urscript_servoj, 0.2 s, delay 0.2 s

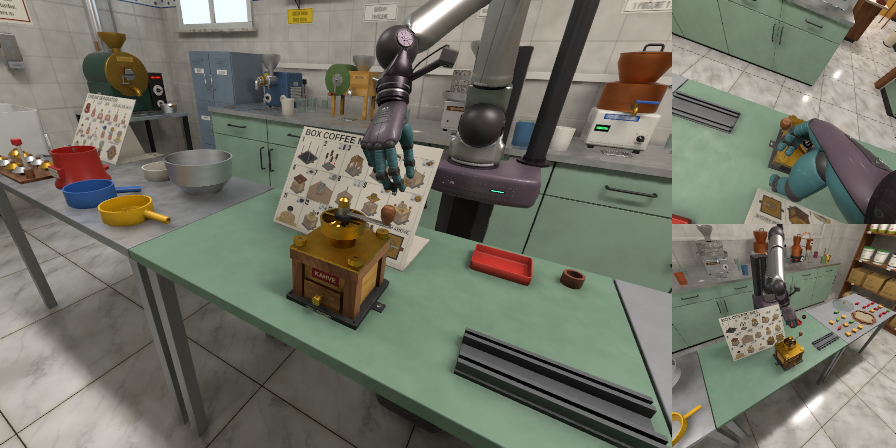R joints -1 13 -26 111 38 45 -34, 471 -68 243, -20 32 -92, 96 -10 -25, 36, tips 15 21 124, 23 72 125, 6 72 125, -10 40 66, -21 39 60. Torso joints 667. Base. Camera 1017 100 419, -78 -44 -45, -51 86 4
servoj([-0.0243, 0.2246, -0.4618, 1.9296, 0.6667, 0.7910, -0.6003])
rq_move(160)
set_thumb([0.015, 0.021, 0.124])
set_index([0.023, 0.072, 0.125])
set_middle([0.006, 0.072, 0.125])
set_ring([-0.010, 0.040, 0.066])
set_little([-0.021, 0.039, 0.060])
set_torso([0.667])
set_base([0.000, 0.000, 0.0000])

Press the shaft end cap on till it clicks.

servoj([0.1118, 0.3874, -0.3566, 1.7842, 0.6703, 1.1644, -1.0876])
rq_move(159)
set_base([0.000, 0.000, -0.0003])
